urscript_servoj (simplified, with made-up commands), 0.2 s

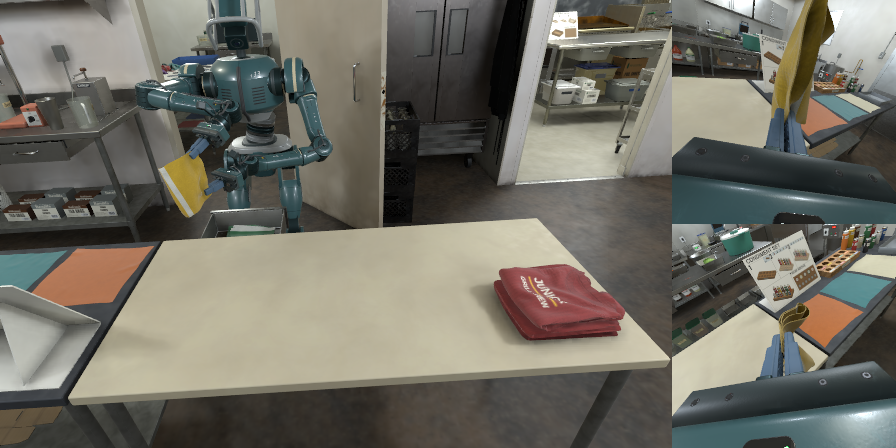R joints 98 11 -102 93 37 -108 -69, 579 -89 1101, 75 -52 -40, -57 -82 0, 4. L joints 39 17 -66 92 -34 -29 75, 565 -79 964, 82 -57 -6, -57 -82 0, 3. Torso joints 424. Base. Camera 1708 356 1524, -85 0 -53, 2 100 -5
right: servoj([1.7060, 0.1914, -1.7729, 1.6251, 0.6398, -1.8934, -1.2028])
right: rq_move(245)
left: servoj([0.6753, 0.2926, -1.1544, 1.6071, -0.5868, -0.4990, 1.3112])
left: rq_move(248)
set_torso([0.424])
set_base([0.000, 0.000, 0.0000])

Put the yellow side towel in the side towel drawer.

right: servoj([1.7062, 0.1916, -1.7730, 1.6254, 0.6397, -1.8931, -1.2036])
right: rq_move(255)
left: rq_move(255)
set_base([0.000, 0.000, -0.0002])
